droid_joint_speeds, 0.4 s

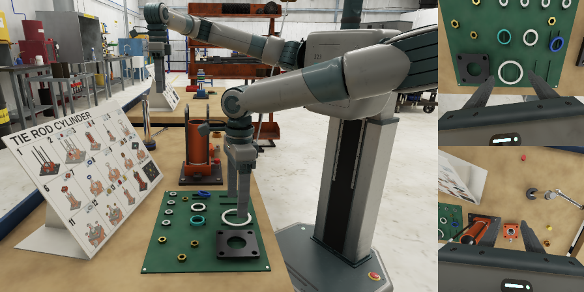R joints 114 52 -104 92 -75 95 -111, 621 -369 277, -1 1 -100, -50 -87 0, 53. L joints 95 30 -109 95 -87 73 -136, 631 154 53, 0 0 -100, -34 -94 0, 90. Torso joints 642. Base. Camera 1016 678 430, -50 -80 -33, -85 53 1

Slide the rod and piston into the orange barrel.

[-0.02, 0.11, -0.05, -0.47, -0.09, 0.06, -0.58, 0.59, 0.00, 0.00, 0.00, 0.00, 0.00, 0.00, 0.00, 0.30, 0.001, 0.000, 0.000, 0.000]
